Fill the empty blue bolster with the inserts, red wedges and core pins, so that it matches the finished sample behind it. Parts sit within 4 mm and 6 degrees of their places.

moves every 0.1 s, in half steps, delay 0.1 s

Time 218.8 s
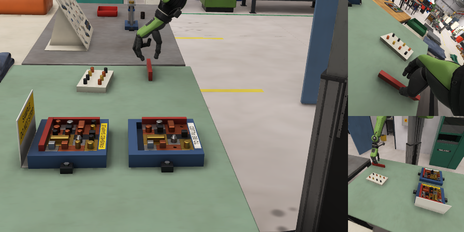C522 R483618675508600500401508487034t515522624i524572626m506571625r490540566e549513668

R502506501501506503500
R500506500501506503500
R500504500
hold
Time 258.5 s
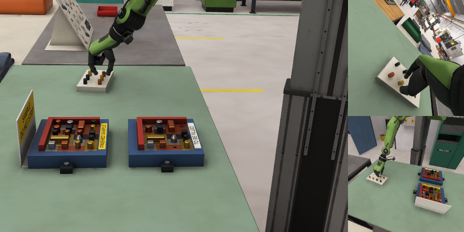C522 R445623639501597524400500502013t515527624i515566626m506543574r490540566e513519617

R500510500t500504500i501494500
R501504498500498500500t500504500i501494500
Rt500505500i501494500
Rt500505500i501494500
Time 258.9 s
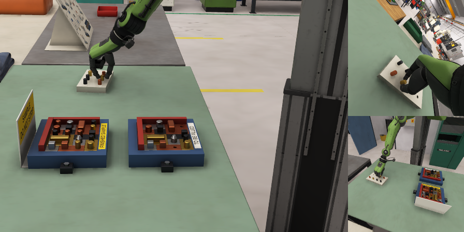C522 R445626639500597524400500500006t515531624i516560626m506543574r490540566e514523617

Rt500501500i500497499
Rt500505498i501492497m500500499r500500499
Rt501511496i502487495m500500497r500500497
Rt502515495i503485494
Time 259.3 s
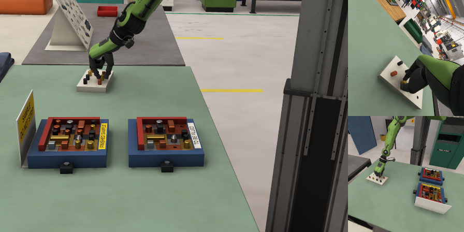C522 R445626639500597524400500500003t515533625i516557626m506543574r490540566e514523616

Rm500500497r500500497
Ri502485494m500500497r500500497
Rm500500497
Rm500500497r500500497
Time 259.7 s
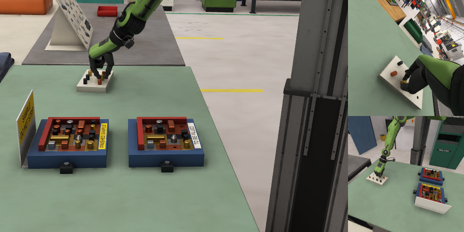C522 R445626639500597524400500500001t515534624i517556626m506543570r490540562e514523616

hold
Rt502515495m500500497r500501497
hold
R502498501
Rm500500497r500501498
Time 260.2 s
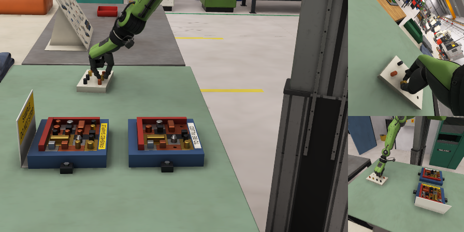C522 R445626639500597524400500500001t515534624i516556626m507544566r490541558e514523616

R502498501
hold
Rm500501499r500501499
hold
R502492501499496497500
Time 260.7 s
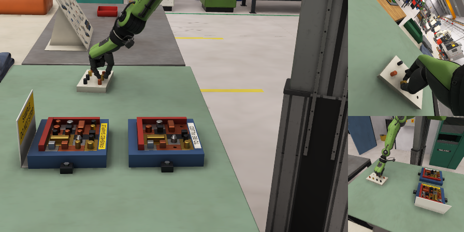C522 R445626639500597524400500500001t515534624i516556626m507544563r490542556e514523616

R502480501496488492500
R500464500493476485500
R498450499493468478500
R488446491496470482500
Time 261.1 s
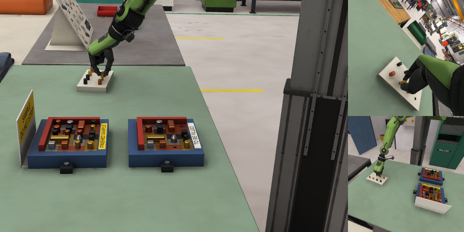C522 R445622639504598522401506490001t515534624i516556626m507545563r490543555e512518617

R473452475500478489500
R459468460506490500500
R453484447510502512500
R458496440511508521500
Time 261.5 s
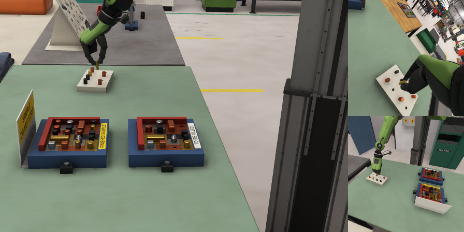C522 R439612635508597523404514474001t515534624i516556626m507545563r490543555e506510615

R467500437513510524500
R481498436511510523500
R494498434509510522500
R509498435510508520500
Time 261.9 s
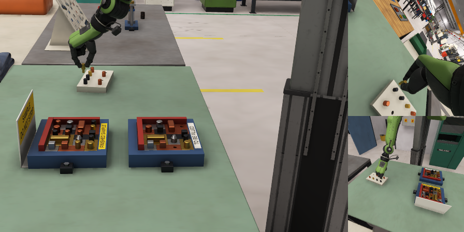C522 R432611622494595532402500481001t515534624i516556626m507545563r490543555e501506610

R525500437508508518500
R542502443507508515500
R554502449506508513500
R553498453505506510500
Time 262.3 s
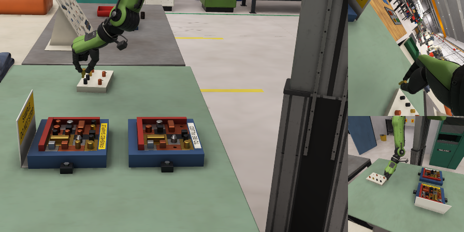C522 R436611608484591538402487487001t515534624i516556626m507545563r490543555e499505607

R542496455502504507500
R524496462499500504500
R512496472497498501500
R504498484
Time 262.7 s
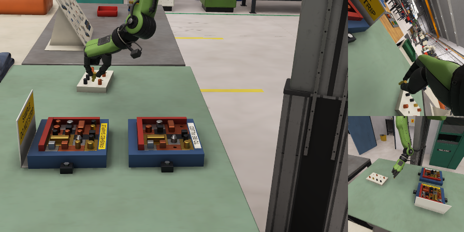C522 R445610598479589540402482490001t515534624i516556626m507545563r490543555e498505607

hold
hold
hold
hold
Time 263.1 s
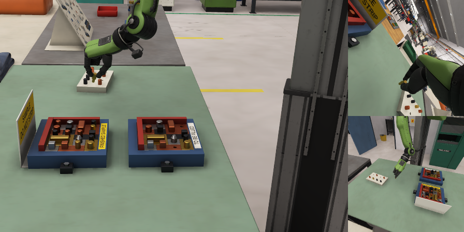C522 R445610596479590539402482490001t515534624i516556626m507545563r490543555e498504606

B497500502
B490500510
B479500522
R501498503 B469499533
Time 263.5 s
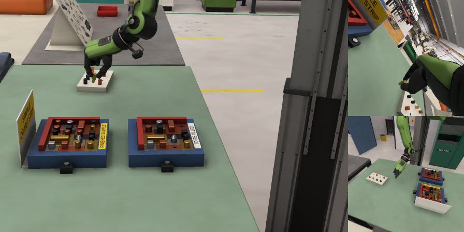C522 R445610595478589539402482488001t515534624i516556626m507545563r490543555e498504607

R503498503 B459498543
B450498550
B443497556
R499500502 B439496562
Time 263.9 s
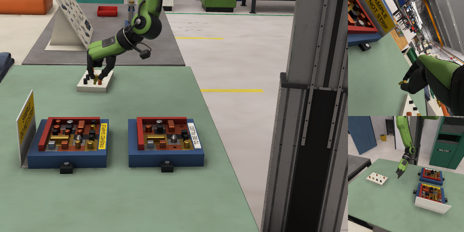C522 R448610591473589536405482475001t515534624i516556626m507545563r490543555e498505609

B436496565
R500500500 B434496565
B434496566
B437496564
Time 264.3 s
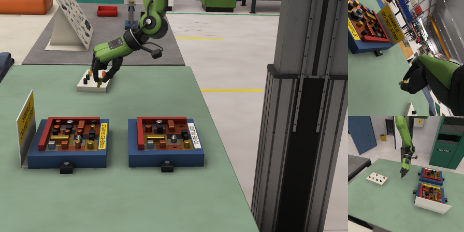C522 R452610585466590529412481456001t515534624i516556626m507545563r490543555e498505612

B441496559
B447497553
B454498545
B462498537
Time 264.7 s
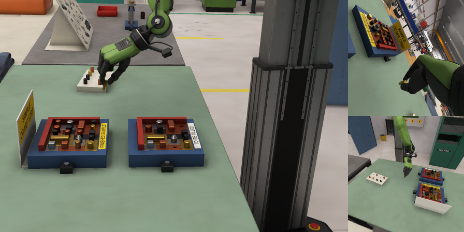C522 R456610581462590523421481441001t515534624i516556626m507545563r490543555e497505615

R501500498 B473499527
R501500498 B484499515
R500500500
hold
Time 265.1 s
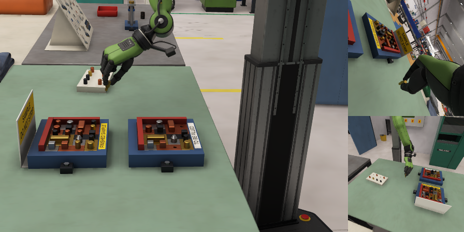C522 R458610580460590520426481436001t515534624i516556626m507545563r490543555e496505617

R501500496
Rt501514495
hold
hold
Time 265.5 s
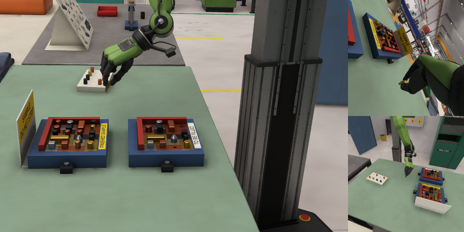C522 R458610579460590520426482436001t515534624i516556626m507545563r490543555e496504617

hold
hold
R513500481 B500500500
R523502459497498501500
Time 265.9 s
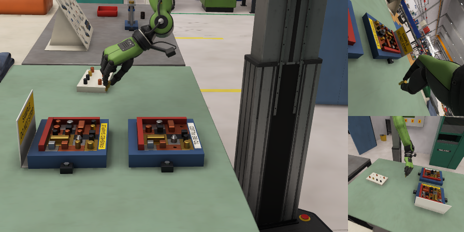C522 R458610579460590520426481436001t515534624i516556626m507545563r490543555e496504617

R524502440496498501500
R522500427493498502500
R524500422493500502500
R530500424494500500500
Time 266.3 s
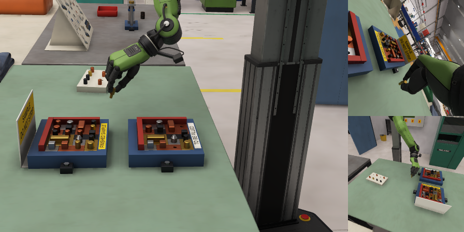C522 R464611565459590516427478435001t515534624i516556626m507545563r490543555e498512619

R535498426494500498500
R539496427494502498500
R543498428495504496500
R544498431498504495500
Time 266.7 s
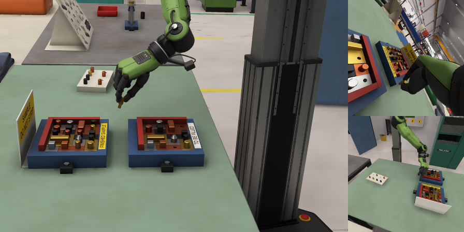C522 R472611549461591514425477438001t515534624i516556626m507545563r490543555e503525617

R546498432498504493500
R548498432499502491500
R551500435499502491500
R555500437502502490500
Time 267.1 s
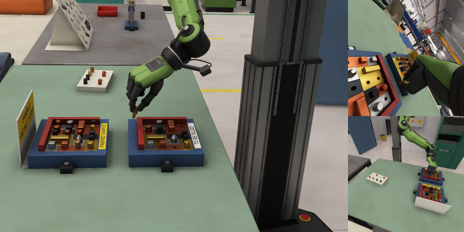C522 R482611533467593514422481440001t515534624i516556626m507545563r490543555e511537610

R558498440502502488500
R561498443502500488500
R561500448505498487500
R560504452505496487500
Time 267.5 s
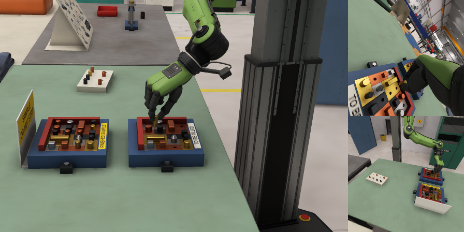C522 R495611521475595516421489440001t515534624i516556626m507545563r490543555e521545601

R550512456504494489500
R536518464503492491500
R521520478502492494500
R509518493499494496500
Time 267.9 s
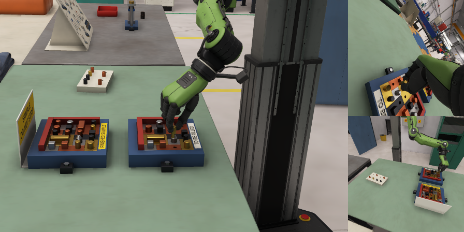C522 R506614512482597519423498436001t515534624i516556626m507545563r490543555e530550592

R501512498498496499500
R499504502
R502500501500500500500
hold
